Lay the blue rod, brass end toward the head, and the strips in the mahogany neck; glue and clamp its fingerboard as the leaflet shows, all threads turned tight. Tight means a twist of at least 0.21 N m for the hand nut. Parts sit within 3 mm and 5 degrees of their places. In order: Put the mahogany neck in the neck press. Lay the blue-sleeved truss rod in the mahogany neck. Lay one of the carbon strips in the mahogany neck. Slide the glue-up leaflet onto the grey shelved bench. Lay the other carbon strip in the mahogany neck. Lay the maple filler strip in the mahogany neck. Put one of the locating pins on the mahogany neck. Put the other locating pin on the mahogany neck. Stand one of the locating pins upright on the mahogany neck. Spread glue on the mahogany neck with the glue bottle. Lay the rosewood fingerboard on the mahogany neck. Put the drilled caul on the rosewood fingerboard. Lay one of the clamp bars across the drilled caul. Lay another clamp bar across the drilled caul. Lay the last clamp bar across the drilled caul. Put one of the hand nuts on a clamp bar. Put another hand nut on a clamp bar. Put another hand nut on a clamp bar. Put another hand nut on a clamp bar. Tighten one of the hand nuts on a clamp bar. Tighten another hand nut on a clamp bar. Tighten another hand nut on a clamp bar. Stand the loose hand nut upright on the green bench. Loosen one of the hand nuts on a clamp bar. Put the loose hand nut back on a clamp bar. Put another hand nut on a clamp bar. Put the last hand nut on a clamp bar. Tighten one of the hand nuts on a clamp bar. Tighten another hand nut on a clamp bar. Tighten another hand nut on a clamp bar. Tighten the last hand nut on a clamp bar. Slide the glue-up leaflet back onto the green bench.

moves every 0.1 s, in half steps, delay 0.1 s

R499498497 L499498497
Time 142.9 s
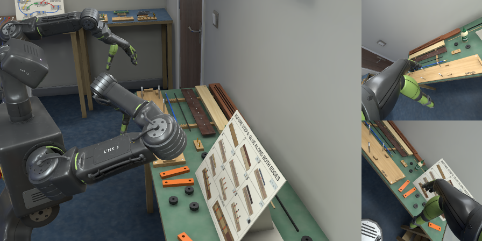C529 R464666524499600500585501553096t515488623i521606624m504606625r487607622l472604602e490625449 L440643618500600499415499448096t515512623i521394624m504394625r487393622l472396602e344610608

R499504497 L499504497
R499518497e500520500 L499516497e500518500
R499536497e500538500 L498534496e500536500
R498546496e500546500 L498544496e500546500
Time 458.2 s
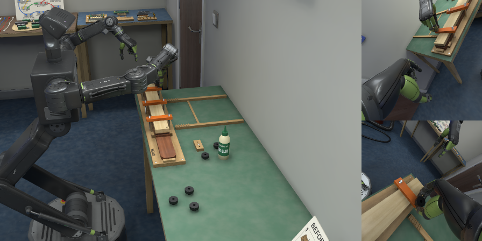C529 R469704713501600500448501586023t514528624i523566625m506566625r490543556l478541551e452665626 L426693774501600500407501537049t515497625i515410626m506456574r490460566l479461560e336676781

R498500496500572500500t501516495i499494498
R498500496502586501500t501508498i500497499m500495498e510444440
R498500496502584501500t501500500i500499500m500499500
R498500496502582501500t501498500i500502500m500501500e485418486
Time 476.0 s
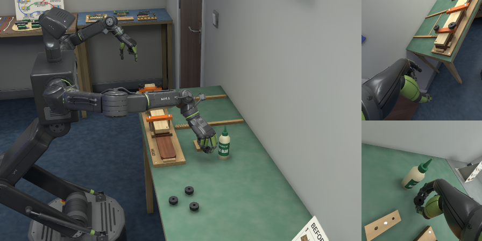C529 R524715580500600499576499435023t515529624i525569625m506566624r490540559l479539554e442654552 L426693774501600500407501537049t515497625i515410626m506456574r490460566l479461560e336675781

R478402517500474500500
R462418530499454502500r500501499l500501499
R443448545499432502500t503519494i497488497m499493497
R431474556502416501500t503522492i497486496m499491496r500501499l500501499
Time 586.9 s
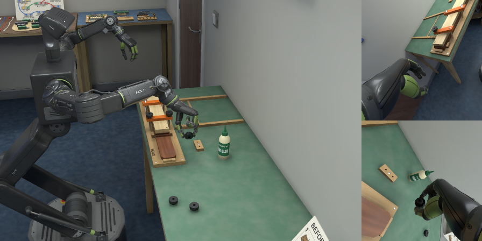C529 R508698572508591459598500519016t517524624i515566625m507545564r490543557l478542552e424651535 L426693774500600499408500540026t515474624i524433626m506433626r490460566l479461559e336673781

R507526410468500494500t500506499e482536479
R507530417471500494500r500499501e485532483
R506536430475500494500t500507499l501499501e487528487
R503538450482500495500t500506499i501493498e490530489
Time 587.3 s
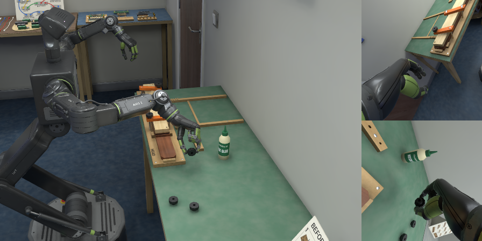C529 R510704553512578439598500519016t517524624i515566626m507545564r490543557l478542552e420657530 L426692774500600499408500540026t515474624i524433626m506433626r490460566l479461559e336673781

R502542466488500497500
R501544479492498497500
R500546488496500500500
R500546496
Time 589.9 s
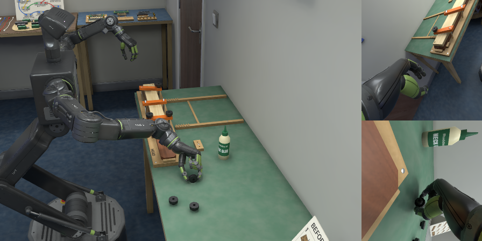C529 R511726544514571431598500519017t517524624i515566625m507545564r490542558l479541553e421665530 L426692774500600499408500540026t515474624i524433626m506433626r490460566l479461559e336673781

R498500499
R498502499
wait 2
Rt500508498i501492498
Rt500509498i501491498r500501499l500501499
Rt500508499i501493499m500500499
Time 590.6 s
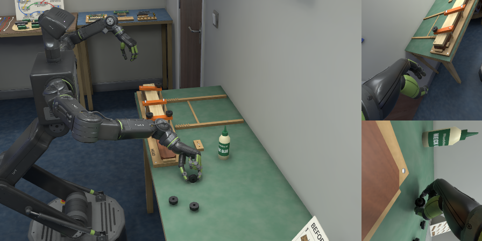C529 R511726544514571431598500519016t516524624i515566625m507545564r490542558l479541553e421665530 L426692774500600499408500540026t515474624i524433626m506433626r490460566l479461559e336673781

Rt500502500i500497500m500500499r500500499l501500500
Rt500498500i500501500m500500501r500499501l500499501
Rt501496500i500503500m500500501
Rt501495500i500504500
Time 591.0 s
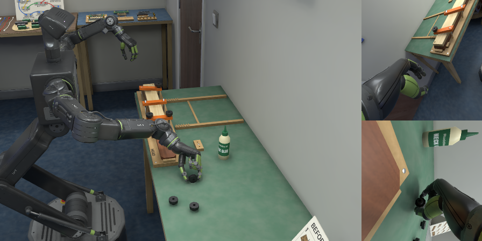C529 R511726544514571431598500519018t516523624i515568626m507545564r490542558l478541552e421665530 L426692774500600499408500540026t515474624i524433626m506433626r490460566l479461559e336673781

Rt500497500i500504500
Rt499499500i500503500m500499504r500499503l501499502
Ri500502500m499500506r500498503l501498503
Rm499500506r500498504l501498503
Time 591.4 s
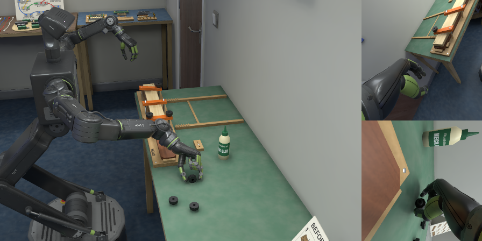C529 R511726544514571431598500519023t516520624i515572626m507544567r490541560l478540554e421665530 L426692774500600499408500540026t515474624i524433626m506433626r490460566l479461559e336673781

R500498500m500499505r500499503l501499503
Rm500499504
Rm500500502r500500502
Rm500500501r500500502l500500501
hold
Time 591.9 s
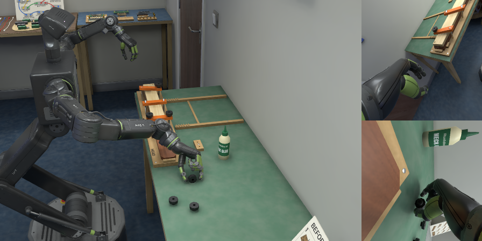C529 R511726544514571431598500519023t515520624i515573626m506543573r490539564l479538558e422665530 L426692774500600499408500540026t515474624i524433626m506433626r490460566l479461559e336673781

Rr500501501l500501501
Rt499498500i500503500r500501501
R498496499l500501501
R497492498503500499500t500498500
R494488494515500502500
R495488490529500506500
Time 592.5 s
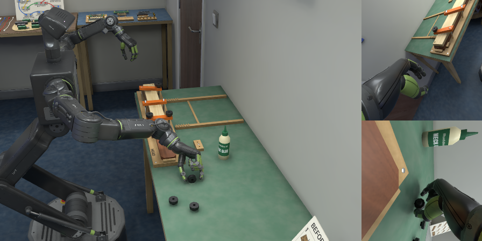C529 R511726544514571431598500519026t515518624i515576626m506543574r490540566l479539559e421665530 L426692774500600499408500540026t515474624i524433626m506433626r490460566l479461559e336673781

R498490489535500508500
R500490493538500507500
R500492493538500507500
R500494493536500506500
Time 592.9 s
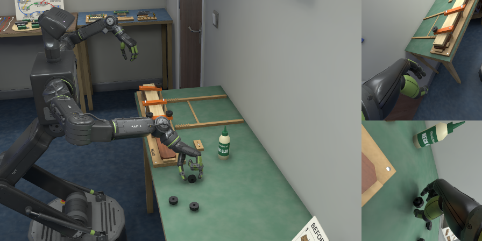C529 R510724543509586450598501519027t515518624i515576626m506543574r490540566l479539559e416665527 L425692774500600499408500540026t515474624i524433626m506433626r490460566l479461559e336673781

R500494493536500506500
R500494493538500507500
R500496493538500507500
R502496494538500507500
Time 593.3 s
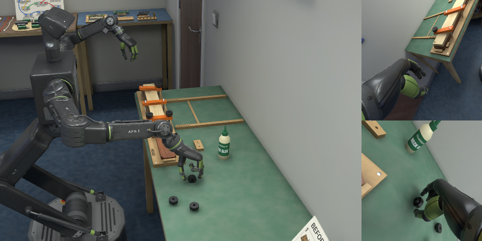C529 R510724542504597476598501520027t515518624i515576626m506543574r490540566l479539559e413666525 L426692774500600499408500540026t515474624i524433626m506433626r490460566l479461559e336673781

R502496494538502507500
R502496494538502507500
R500496496539500506500
R499498494537500505500
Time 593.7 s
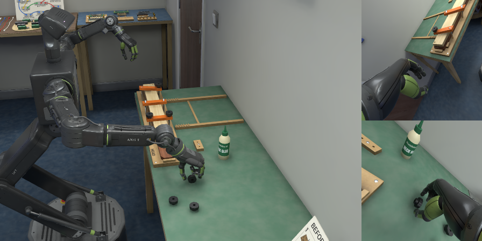C529 R511723542498600504598501519027t515518624i515576626m506543574r490540566l479539559e413667526 L426692774500600499408500540026t515474624i524433626m506433626r490460566l479461559e336673781

R499500494536500506500
R500500496538500507500
R500500496538500507500
R500500496538500507500
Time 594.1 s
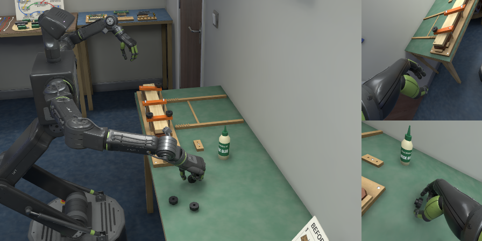C529 R511723542494595532598500520027t515518624i515576626m506543574r490540566l479539559e416669527 L425692774500600499408500540026t515474624i524433626m506433626r490460566l479461559e336673781

R502500494538500507500
R500502496538500507500
R500502496536500506500
R500502496535500505500e548546540
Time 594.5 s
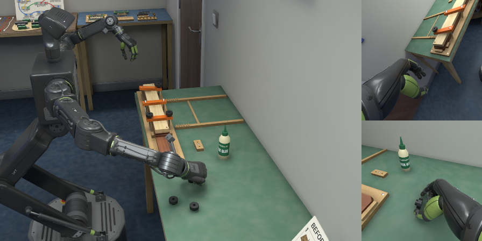C529 R511723542488582557598500520027t515518624i515576626m506543574r490540566l479539559e423673531 L426692774500600499408500540026t515474624i524433626m506433626r490460566l479461559e336673781

R500502500523500505500
R497504501
hold
hold
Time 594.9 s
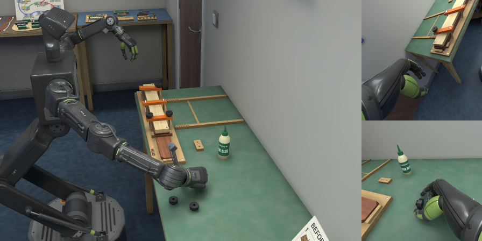C529 R511724542486570570598500520027t515518624i515576626m506543574r490540566l479539559e430679537 L426692774500600499408500540026t515474624i524433626m506433626r490460566l479461559e336673781

hold
hold
R499502497t500502500i500498500
R500508496
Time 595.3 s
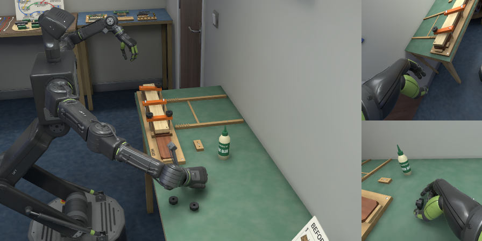C529 R511723542486570569598500520027t515518624i515576626m506543574r490540566l479539559e430679538 L426692774500600499408500540026t515474624i524433626m506433626r490460566l479461559e336673781

R499510497t500501500
R498506499
R498502499
hold
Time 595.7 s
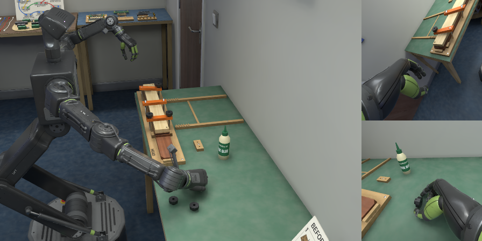C529 R511725541486570570598500520025t515519624i515574626m506543574r490540566l479539559e432681539 L426692774500600499408500540026t515474624i524433626m506433626r490460566l479461559e336673781

hold
Rt500506500i500494500
Rt500510500
Rt500504500i500494500
Rt500504500i500494500
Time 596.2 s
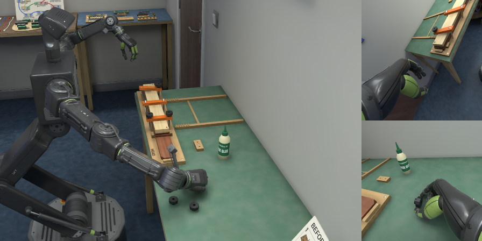C529 R511726541486570569598500520018t515524624i515570626m506543574r490540566l479539559e432681540 L426692774500600499408500540026t515474624i524433626m506433626r490460566l479461559e336673781

Rt500502499i501495499
Rt500509498i501491498m500500498r500500498l500500498
Rt501514496i502487496m500500497r500500497l501500497
Rt501515496i501487496m500500497
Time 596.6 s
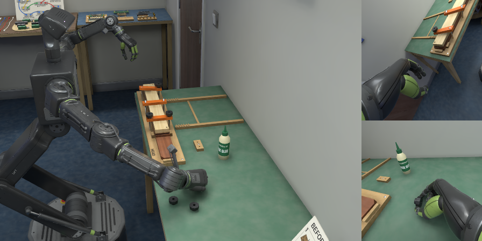C529 R511726541486570569598500520015t515525624i515567626m506543573r490540566l478539559e432681540 L426692774500600499408500540026t515474624i524433626m506433626r490460566l479461559e336673781

Rt502515496i502485496m500500497r500500497l501501497
Rm500500497r500500497
Rm500500497l500500498
Rm500500497r500500497l500500498
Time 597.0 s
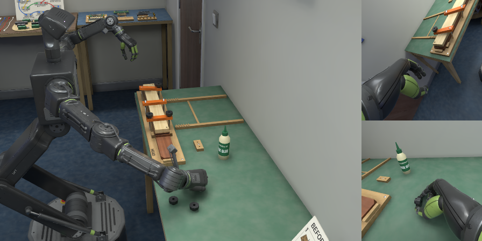C529 R511726541486570569598500520014t515527624i515567625m507543569r490540561l479540555e432681540 L426692774500600499408500540026t515474624i524433626m506433626r490460566l479461559e336673781

hold
Rm500500497r500501497l500501498
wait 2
Rm500501498r500501499l500501499
hold
R499496502
Rm500501499r499501499
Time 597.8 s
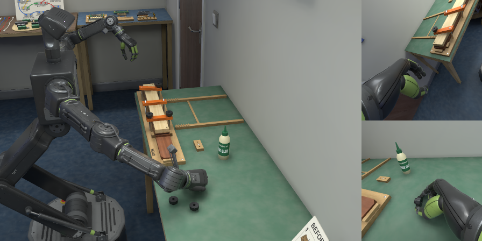C529 R511726541486570569598500520014t515527624i515567625m507544563r490542557l478542551e432681540 L426692774500600499408500540026t515474624i524433626m506433626r490460566l479461559e336673781

hold
hold
R498492499
R498486499498500499500
R500484500486500496500e467490470
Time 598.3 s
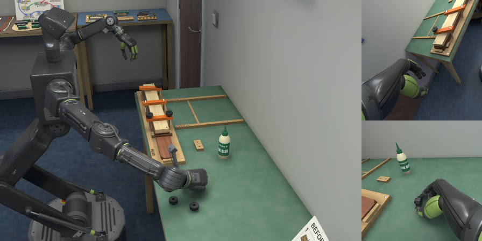C529 R511725542486570569598500520015t515527624i515567625m507545562r490542556l478542551e432680539 L426692774500600499408500540026t515474624i524433626m506433626r490460566l479461559e336673781

R499484497471500494500e447484457
R499484494463500491500e450478459
R499488497460500492500
R501490498462500493500
